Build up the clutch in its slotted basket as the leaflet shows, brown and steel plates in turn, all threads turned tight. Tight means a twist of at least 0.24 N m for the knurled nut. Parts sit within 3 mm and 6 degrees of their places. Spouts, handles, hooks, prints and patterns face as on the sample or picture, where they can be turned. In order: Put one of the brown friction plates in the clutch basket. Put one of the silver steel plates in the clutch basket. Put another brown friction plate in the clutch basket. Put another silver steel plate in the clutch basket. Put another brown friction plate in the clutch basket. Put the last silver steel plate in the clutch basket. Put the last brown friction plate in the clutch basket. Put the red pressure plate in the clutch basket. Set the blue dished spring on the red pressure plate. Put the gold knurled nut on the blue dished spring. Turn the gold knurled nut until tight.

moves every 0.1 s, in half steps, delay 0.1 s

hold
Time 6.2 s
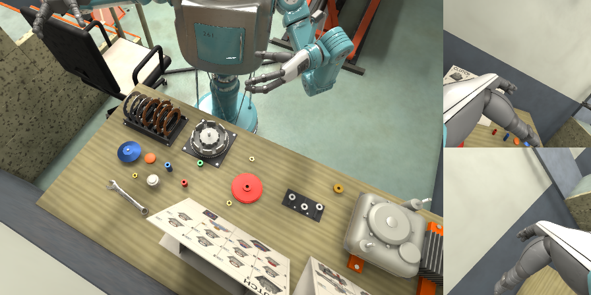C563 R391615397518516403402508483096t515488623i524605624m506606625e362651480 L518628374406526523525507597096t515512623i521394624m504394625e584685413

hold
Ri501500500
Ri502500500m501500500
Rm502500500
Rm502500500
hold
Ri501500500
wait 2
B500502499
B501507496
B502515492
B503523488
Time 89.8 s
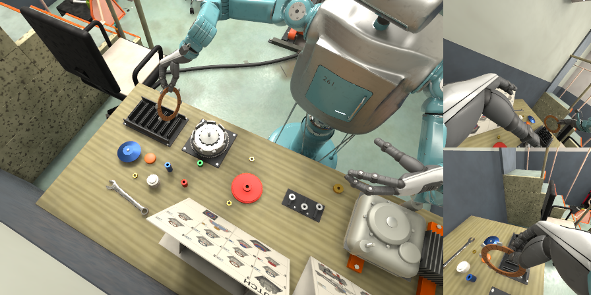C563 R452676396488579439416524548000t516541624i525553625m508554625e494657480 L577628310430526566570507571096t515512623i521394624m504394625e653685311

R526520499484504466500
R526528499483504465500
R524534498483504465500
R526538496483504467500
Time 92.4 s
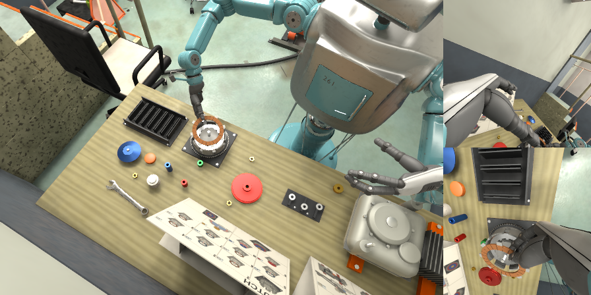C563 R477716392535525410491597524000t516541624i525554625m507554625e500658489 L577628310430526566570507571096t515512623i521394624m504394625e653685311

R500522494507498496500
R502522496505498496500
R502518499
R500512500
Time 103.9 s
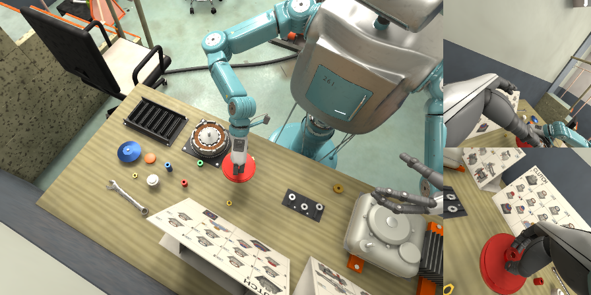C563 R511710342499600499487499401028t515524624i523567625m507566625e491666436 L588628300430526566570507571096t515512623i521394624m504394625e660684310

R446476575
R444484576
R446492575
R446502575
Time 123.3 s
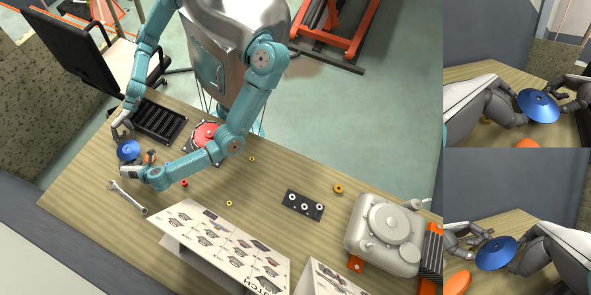C563 R397738376527562427406500465017t515525624i516569625m506543574e411706492 L404738355473561574594500535017t515476624i515431625m506456575e503703361

R500486500e496496501 L500486500
R500488500e497496500 L500488500498500501500
R500492500e497498500 L500492500
Re497500500
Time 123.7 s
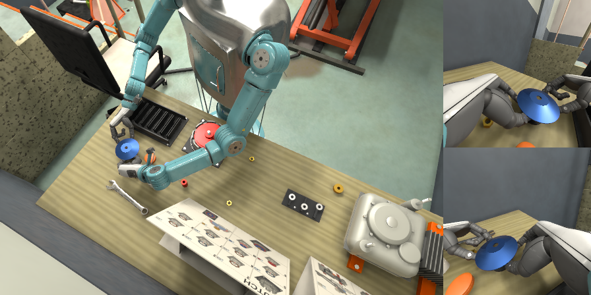C563 R397735376528562427406500465017t515525624i516569625m506543572e410705493 L404735355472562574594500535017t515475624i515431625m506456575e504703360

Lt501500500
hold
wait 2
R500494500 L500494500
R502486499 L501486502
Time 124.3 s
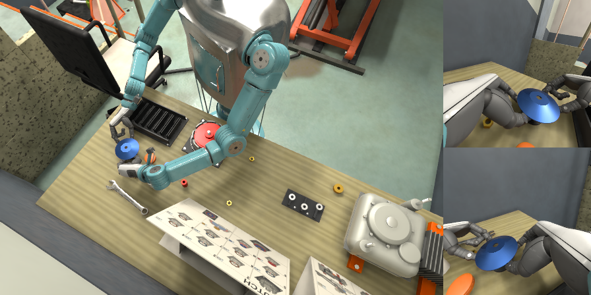C563 R397735376528562427406500465017t515525624i516569625m506543572e410705493 L404735355472562574594500535017t515475624i515431625m506456575e504703360

R506474500498498501500 L507474502500498500500i500499501
R511466501500496500500 L517466504500494500500
R524458500500490500500 L532460507500490500500t501499500e553514491
R535456501500486500500t500501500 L549456508500486500500i500501500e570520493
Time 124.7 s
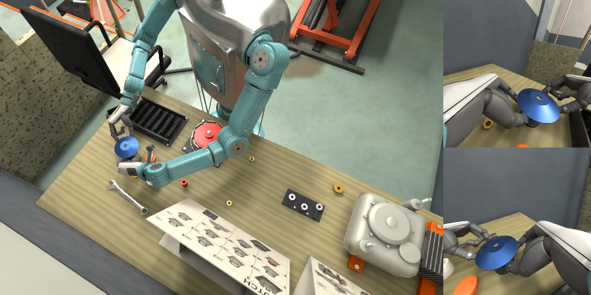C563 R398730376528562427407500464017t515525624i516569625m506543572e409704493 L406730356471562573593500537017t515475624i515430626m506456575e507704359

R547454502500480500500 L563456512502482499500i500501499
R554456504500478500500e471474503 L570456514502478499500
R555456503500476500500e473472502 L574456516501476502500t501500500i500501499
R555458503500476500500e477476498 L574456516501478502500
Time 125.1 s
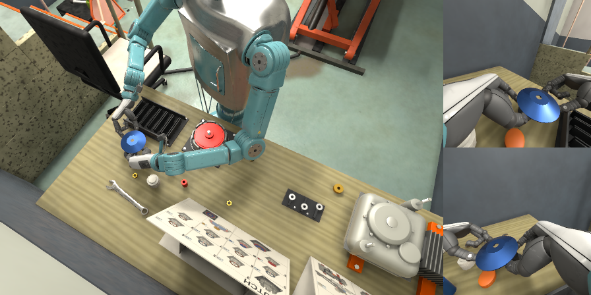C563 R407721377537562431412500452016t515526624i516569625m506543572e404699494 L418721358462562568587500549016t515475624i515431625m506456575e524709359

R549464502500478500500 L565460515500480500500
R541468502502482499500 L556466513500482500500
R530478501502486499500 L539476509500488500500
R518486500500492500500 L524486506500494500500
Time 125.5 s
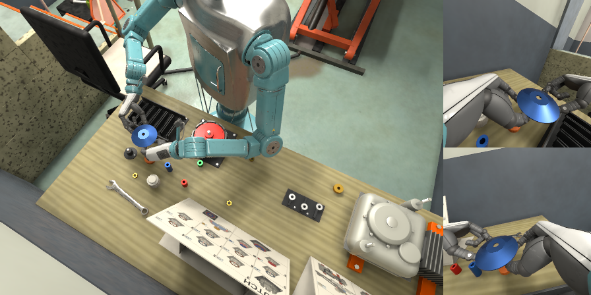C563 R418713378548562438421500439016t515526624i516569625m506543572e400695493 L431713361451562561579500562016t515475624i515431625m506456575e539711364

R507494499500496500500 L510494502
Li500500501
hold
hold
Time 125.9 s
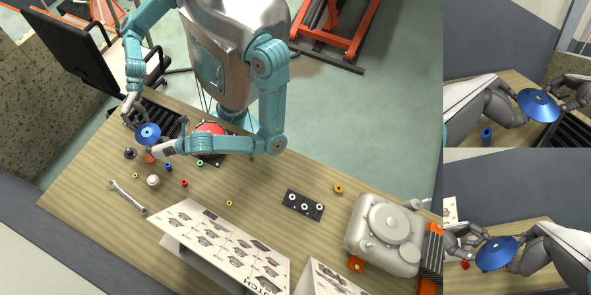C563 R421711378550562440423500436016t515526624i516569625m506543572e399694493 L434711361450562560577500564017t515475624i515431625m506456575e542711365

hold
B497500504
Li500500499 B490498516
R503498500 B480495531
Lt500500499 B470491546
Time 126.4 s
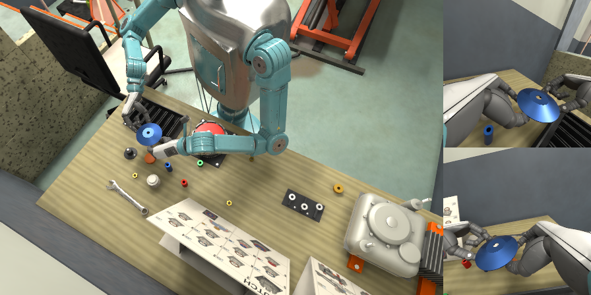C563 R423711377551562441424501435016t515526624i516569625m506543572e399694492 L437711361449562559576500565017t515475624i515431626m506456575e545711366

L503498503t499500500 B463489558
B459488565
Lm500500499 B458487567
Lt501499500 B459487564
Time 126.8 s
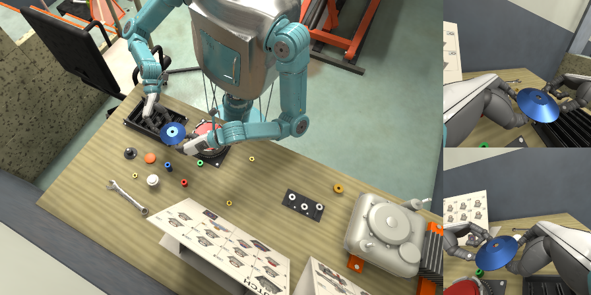C563 R446711377561562450436500423016t515526624i516569625m506543572e403694486 L463711364439562550564500577017t515475624i515431625m506456575e568711387

Li500501500m500500498 B464489558
B471492547
B479494533
B489497517
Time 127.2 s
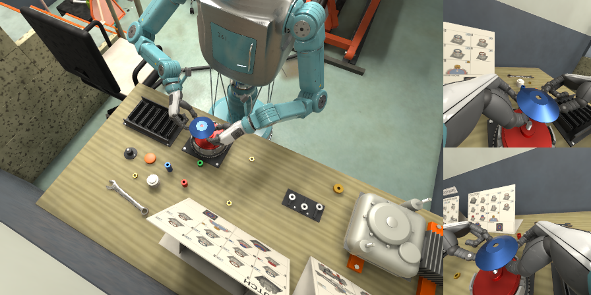C563 R471711382568562462451500413016t515526624i516569625m506543572e409694482 L489711372431562538549501587016t515475624i515431625m506456573e589711413

Lt500499500
hold
hold
hold
